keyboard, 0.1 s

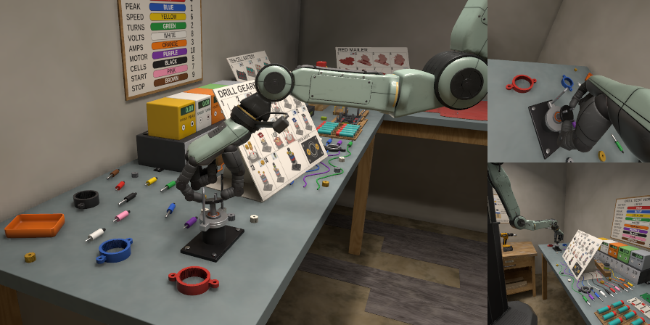R -60 356 765, -1 100 0, -98 -1 -21, 20, tips 21 29 129, 23 82 131, 8 55 76, -13 52 67. Base. Camera 443, 0 34 94, 100 -1 0

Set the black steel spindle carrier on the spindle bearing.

> d1 f5 s1 x15
